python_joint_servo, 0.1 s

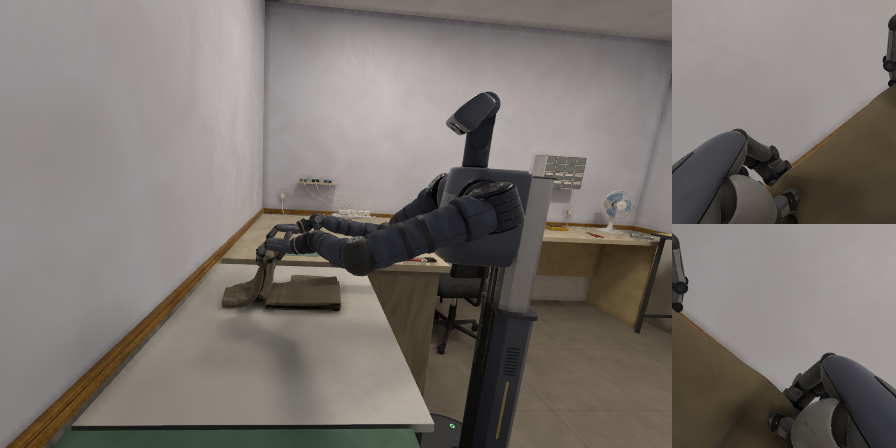R joints 36 33 -23 74 66 -33 -24, 726 -263 163, 48 26 -84, 78 31 54, 0, tips 21 46 121, 17 62 126, 3 56 125, -13 52 122, -27 53 109. L joints 66 8 -87 74 -3 -58 89, 698 -72 164, 53 -13 -84, -84 8 -54, 2, tips 20 -45 121, 24 -63 127, 5 -61 126, -13 -55 123, -28 -55 110. Torso joints 746. Base. Camera 389 968 532, 6 -98 -20, -100 -8 6
right.servo_j([0.632, 0.577, -0.401, 1.295, 1.157, -0.584, -0.417])
right.gripper.move(0.000)
right.move_thumb(0.021, 0.046, 0.121)
right.move_index(0.017, 0.062, 0.126)
right.move_middle(0.003, 0.056, 0.125)
right.move_ring(-0.013, 0.052, 0.122)
right.move_little(-0.027, 0.053, 0.109)
left.servo_j([1.152, 0.140, -1.515, 1.296, -0.060, -1.004, 1.558])
left.gripper.move(0.002)
left.move_thumb(0.020, -0.045, 0.121)
left.move_index(0.024, -0.063, 0.127)
left.move_middle(0.005, -0.061, 0.126)
left.move_ring(-0.013, -0.055, 0.123)
left.move_little(-0.028, -0.055, 0.110)
torso.move(0.746)
base.move(0.000, 0.000, 0.000)

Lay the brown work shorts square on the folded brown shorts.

right.servo_j([0.593, 0.601, -0.388, 1.350, 1.141, -0.585, -0.383])
right.move_thumb(0.020, 0.071, 0.107)
right.move_index(0.020, 0.038, 0.117)
right.move_middle(0.004, 0.047, 0.120)
left.servo_j([1.141, 0.151, -1.512, 1.342, -0.062, -1.036, 1.558])
left.gripper.move(0.000)
left.move_thumb(0.020, -0.068, 0.108)
left.move_index(0.020, -0.040, 0.117)
left.move_middle(0.005, -0.049, 0.121)
left.move_ring(-0.013, -0.054, 0.122)
